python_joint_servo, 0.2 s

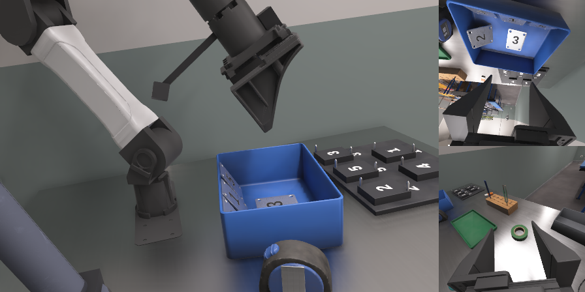R joints -59 14 129 71 20 48, 309 -385 133, 71 64 -28, 69 -72 9, 75. L joints 28 -37 125 63 99 15, 232 227 150, 50 -8 -86, 17 99 0, 75. Camera 99 -251 293, 14 93 -34, 97 -19 -12
right.servo_j([-1.037, 0.252, 2.244, 1.243, 0.351, 0.846])
right.gripper.move(0.075)
left.servo_j([0.481, -0.640, 2.178, 1.099, 1.729, 0.269])
left.gripper.move(0.075)

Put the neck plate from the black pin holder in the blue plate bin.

finish()
